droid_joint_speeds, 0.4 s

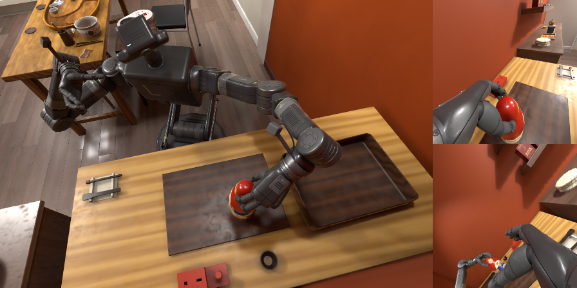R joints 92 38 -11 141 -114 79 -46, 417 -75 345, 14 99 6, 99 -14 -5, 96, tips 15 -12 123, 21 106 124, 4 106 125, -13 107 122, -28 104 102. L joints -37 126 78 40 133 -93 -15, 608 433 219, -17 -47 -87, -94 35 0, 50, tips 15 -15 124, 24 -79 126, 6 -80 125, -10 -43 56, -22 -41 51. Torso joints 80. Base. Camera 825 419 795, -52 -14 -85, -18 98 -5

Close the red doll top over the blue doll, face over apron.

[0.00, 0.00, 0.00, 0.00, 0.00, 0.00, 0.00, 0.00, 0.000, 0.000, 0.000, 0.000, 0.000, 0.000, 0.000, 0.000, 0.000, 0.000, 0.000, 0.000, 0.000, 0.000, 0.000, -0.14, -0.22, -0.03, 0.36, 0.03, 0.25, -0.01, 0.64, 0.000, 0.000, 0.000, 0.000, 0.000, 0.000, 0.000, 0.000, 0.000, 0.000, 0.000, 0.000, 0.000, 0.000, 0.000, 0.000, 0.000, 0.000, 0.000]
